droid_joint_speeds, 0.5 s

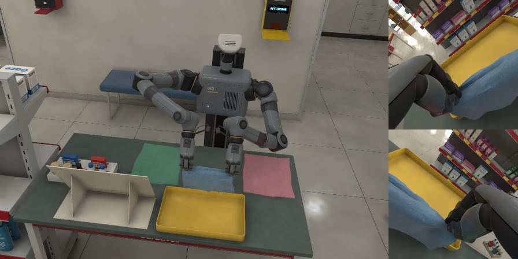R joints 92 65 -84 100 -108 61 -121, 597 -96 164, 0 0 -100, 100 6 0, 0, tips 16 44 121, 24 53 126, 6 58 123, -13 49 121. L joints 41 27 -33 113 21 -102 52, 589 89 162, -1 -1 -100, -100 -4 1, 0, tips 14 -41 121, 23 -46 123, 6 -55 122, -13 -48 121. Torso joints 594. Base. Camera 1846 94 1200, -83 -12 -55, -17 98 4

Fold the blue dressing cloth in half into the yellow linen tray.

[-0.05, -0.14, 0.00, -0.31, 0.03, -0.08, -0.17, 1.00, 0.000, 0.000, 0.000, 0.000, 0.000, 0.000, 0.000, 0.000, 0.000, 0.000, 0.000, 0.000, 0.12, -0.03, -0.03, -0.30, 0.02, 0.17, -0.04, 1.00, 0.000, 0.000, 0.000, 0.000, 0.000, 0.000, 0.000, 0.000, 0.000, 0.000, 0.000, 0.000, -0.001, 0.000, 0.000, 0.000]
